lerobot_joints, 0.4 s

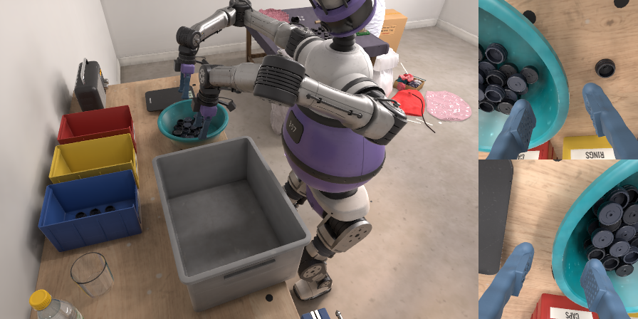R joints 105 64 -102 107 -87 74 -141, 504 -321 1003, 23 13 -96, -7 99 12, 48. L joints 120 0 -117 90 -72 58 -93, 485 -63 1003, 25 -10 -96, -7 99 -12, 48. Torso joints 230. Camera 589 814 1667, -19 -71 -68, -96 27 -1
{"right_j1.pos": 105.3, "right_j2.pos": 64.3, "right_j3.pos": -102.5, "right_j4.pos": 107.3, "right_j5.pos": -86.7, "right_j6.pos": 74.4, "right_j7.pos": -140.6, "right_grip.pos": 48, "left_j1.pos": 119.6, "left_j2.pos": 0.0, "left_j3.pos": -117.5, "left_j4.pos": 89.8, "left_j5.pos": -72.1, "left_j6.pos": 57.7, "left_j7.pos": -93.0, "left_grip.pos": 48, "t1.pos": 230.4}

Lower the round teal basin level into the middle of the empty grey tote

{"right_j1.pos": 104.6, "right_j2.pos": 64.0, "right_j3.pos": -102.7, "right_j4.pos": 107.5, "right_j5.pos": -87.3, "right_j6.pos": 73.7, "right_j7.pos": -140.2, "right_grip.pos": 48, "left_j1.pos": 119.0, "left_j2.pos": -0.2, "left_j3.pos": -117.9, "left_j4.pos": 89.8, "left_j5.pos": -72.6, "left_j6.pos": 57.1, "left_j7.pos": -92.7, "left_grip.pos": 48, "t1.pos": 230.3}
